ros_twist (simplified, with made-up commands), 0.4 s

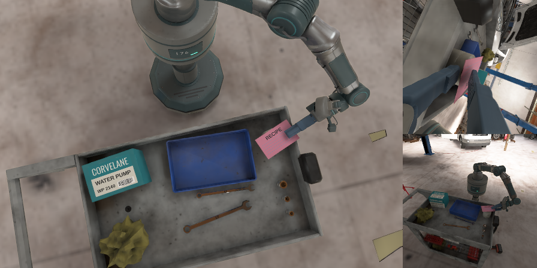R 615 290 1010, 32 -87 -37, 11 -36 93, 22. Camera 648 -55 1953, -11 3 -99, 24 97 0

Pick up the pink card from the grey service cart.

twist: {linear: {x: 0.000, y: -0.001, z: 0.001}, angular: {x: 0.00, y: 0.00, z: 0.00}}
gripper: {position: 0.000}
